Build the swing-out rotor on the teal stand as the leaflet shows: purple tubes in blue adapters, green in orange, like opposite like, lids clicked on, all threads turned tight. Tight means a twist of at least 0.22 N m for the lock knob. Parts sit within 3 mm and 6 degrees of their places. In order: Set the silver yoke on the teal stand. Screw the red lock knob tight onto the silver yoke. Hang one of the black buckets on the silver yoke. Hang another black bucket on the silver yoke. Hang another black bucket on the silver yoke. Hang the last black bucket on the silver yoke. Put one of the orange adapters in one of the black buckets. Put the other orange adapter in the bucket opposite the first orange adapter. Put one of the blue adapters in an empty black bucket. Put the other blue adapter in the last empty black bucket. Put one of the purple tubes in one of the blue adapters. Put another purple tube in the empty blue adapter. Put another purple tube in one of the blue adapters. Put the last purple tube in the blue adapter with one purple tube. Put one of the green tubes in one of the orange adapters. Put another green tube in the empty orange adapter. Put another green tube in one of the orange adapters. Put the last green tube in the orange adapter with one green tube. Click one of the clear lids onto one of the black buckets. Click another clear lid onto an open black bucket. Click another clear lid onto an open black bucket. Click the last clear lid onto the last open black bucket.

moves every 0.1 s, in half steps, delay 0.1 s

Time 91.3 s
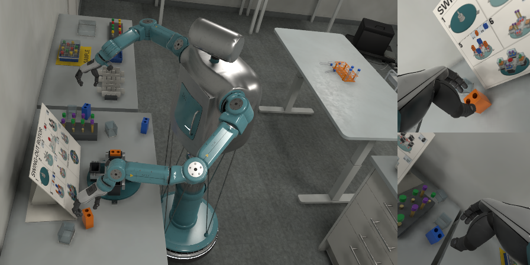C539 R411776652500600500401500488050t515514625i521579626m504579625e475724718 L445804484500600500587500550041t515481624i521425625m504425625e539751501

L500528500i500509500m500509500
L499518502t501490498i499506499m500503499
Lt502477493i499514496m500507498
Lt504463485i499522492m500511496
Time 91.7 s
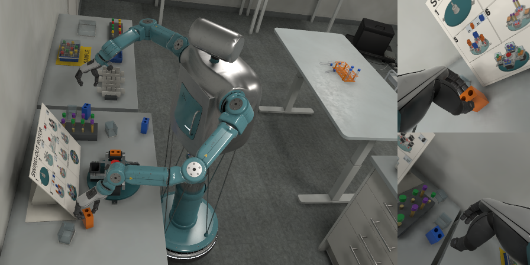C539 R411776652500600500401500488050t515514625i521579626m504579625e475724718 L445808484500600499587500550026t515473623i521432625m504431625e539752502

Lt504463483i499525490m500513495
Lt505463484i499526490m501514495
Li499527489
hold
